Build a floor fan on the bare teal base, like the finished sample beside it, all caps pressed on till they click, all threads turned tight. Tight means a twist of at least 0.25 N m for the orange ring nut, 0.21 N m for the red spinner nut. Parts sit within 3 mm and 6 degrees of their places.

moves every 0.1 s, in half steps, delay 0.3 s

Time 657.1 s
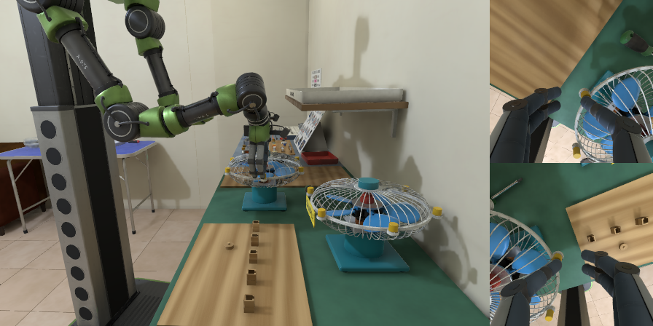C515 R511561456501600500466501406028t500478644i512523647m488523646e421522455 L516561535501600499542499409029t500522645i512477647m488477647e427531566

Rt500495503 Lt500505503
hold
Rt500494504 Lt500506503
Lt500507504
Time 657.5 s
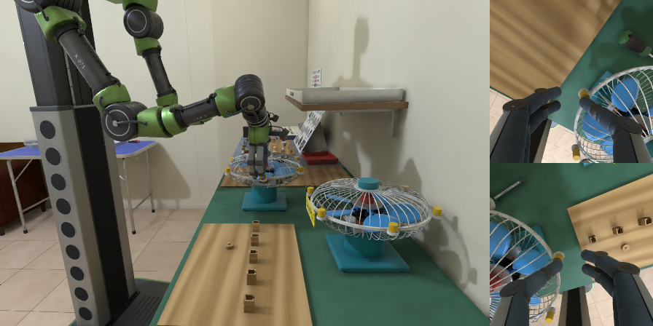C515 R511562456502600501466502406027t500479643i512523647m488523646e421522455 L516562534502600498542497409027t500521644i512477647m488477647e427531566

R499530499t500493504 L497530503t500508504
R499534499 L497534503
R499538499t500492504 L499536501t500509504
R499542499 L499540501
Rt500491504 Lt500510504
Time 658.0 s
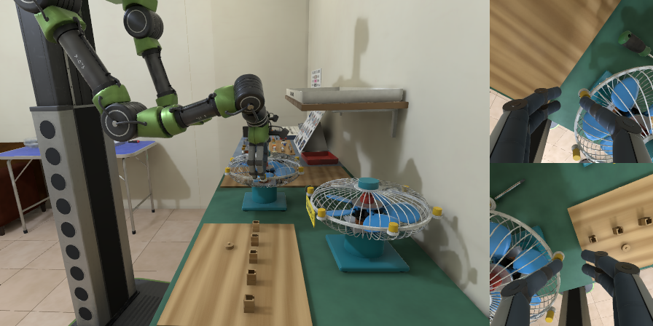C515 R511562456503600502466503406027t500479644i512523647m488523646e421522455 L516562535503600497542496409027t500521644i512477647m488477647e427531566

Rt500490504 Lt500511504
Rt500489504 Lt500512504
hold
Rt500488505 Lt500513505
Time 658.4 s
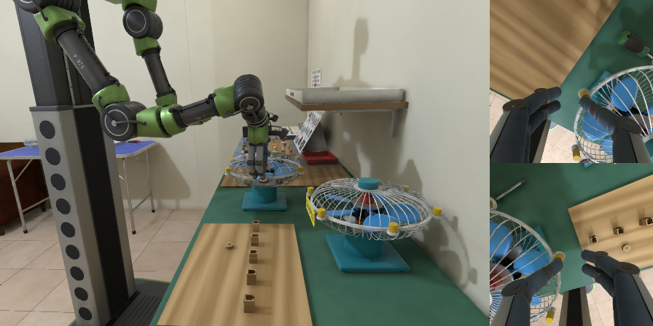C515 R511562456503600502466503406027t500479644i512523647m488523646e421522455 L516562535503600497542495409027t500521644i512477647m488477647e427531566

R499538499t500488505 L499538501
R499522499t500487505 L499534501t500514505
R499504499 L499528501
R500484500t500487504 L500520500t500514504
R503468503494496503500 L499510501t500515504
R509456505494486495500 L497500500
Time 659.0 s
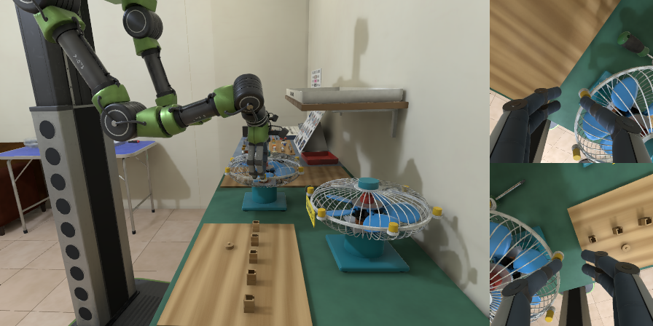C515 R510561456502600502465502406029t500476646i512523647m488523646e421522455 L516562535503600497542496409028t500522645i512477647m488477647e427531566

R513454504494472486500t500506497 L496490502t500514503
R519464506491456478500t500509496 L496482502t500511502
R526478507488442472500t500509497 L496472499t500504501
R533488509483432471500 L494466497t500492498
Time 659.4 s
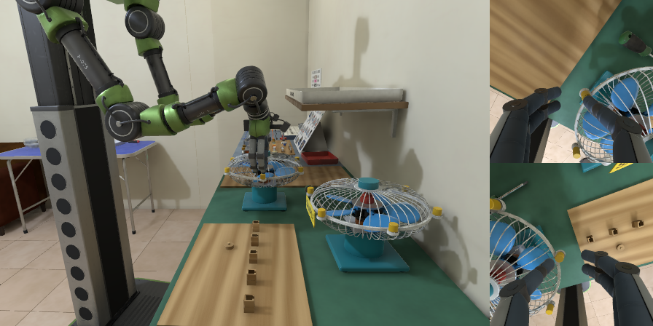C515 R512555456504600499472500404039t500467649i512523647m488523646e422522455 L516561535501600498542498409037t500531648i512477647m488477647e427531566

R536498508479426470500 L489466498501502501500t500489497
R541502511473424470500 L486468495500504500500t500490497
R544508511469424472500 L480470492500506500500
R547510511466426474500 L474472490500506500500
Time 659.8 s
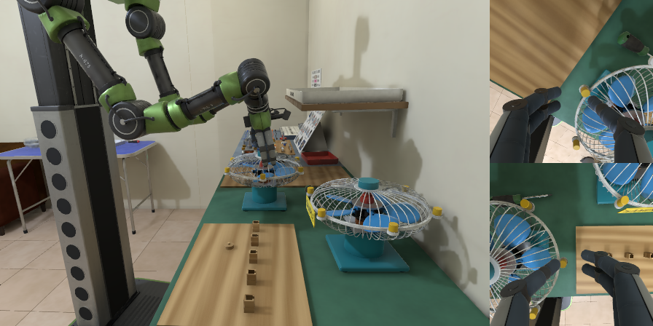C515 R518552457522597495510493401030t500475646i512523647m488523646e425520456 L516556535500600500542500409035t500529647i512477647m488477647e429530566

R549512512464426477500 L467474486500508500500
R549510512461426480500 L461476483500510500500
R546510515457426485500 L455478481500510500500
R540506515454428488500 L450482478500512500500
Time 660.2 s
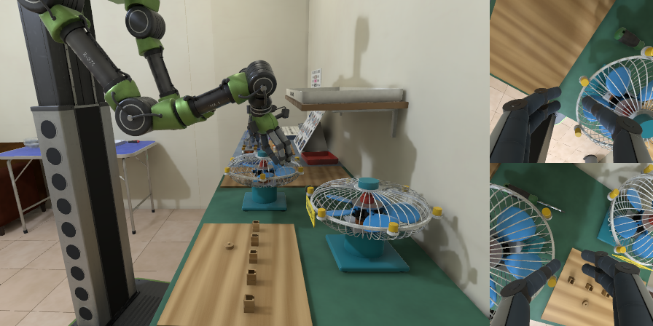C515 R527554459541591491549470418030t500476646i512523647m488523646e429518458 L512551533500600500538500408030t500524646i512477647m488477647e428531565

R536504517450430492500 L445486477500514500500
R530498517450430495500 L444492475500514500500
R525494517449430499500 L444496475501514501500
R522490518449430505500 L445502477501514501500
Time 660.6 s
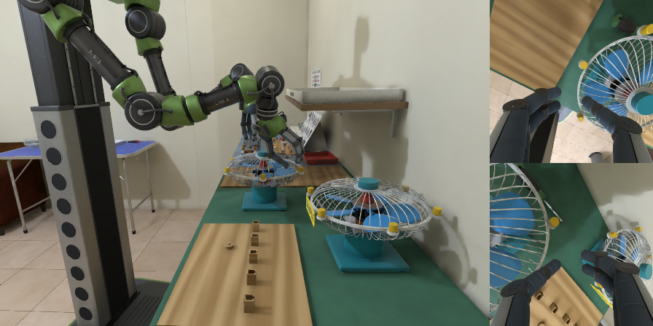C515 R535555461553584488574448457030t500476646i512523647m488523646e433515462 L504547529501600500532500405030t500524646i512477647m488477647e424531565

R516488518448430509500 L450504478499512501500
R511486518448432512500 L455510481499512501500
R506484517447432514500 L461514483500510500500
R504484517448432515500 L467518486500508500500
